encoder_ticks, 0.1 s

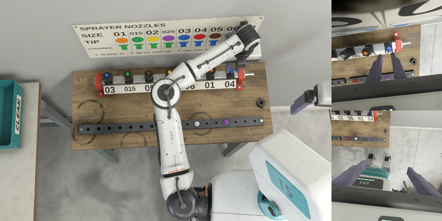R joints 152 22 -96 79 -34 115 -112, 300 -100 494, 0 0 -100, 0 -100 0, 128. L joints 100 16 -94 71 99 -92 62, 537 75 156, 0 0 -100, 12 -99 0, 26. Torso joints 386. Base. Camera 46 279 1399, 25 2 -97, 6 -100 -1
3779,2301,955,2952,1666,3360,770,128,3184,2233,981,2861,3177,1000,2752,26,386,0,0,2048

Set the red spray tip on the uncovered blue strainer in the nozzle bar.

3779,2301,955,2952,1666,3360,770,128,3208,2320,999,2991,3191,978,2805,26,386,0,0,2048
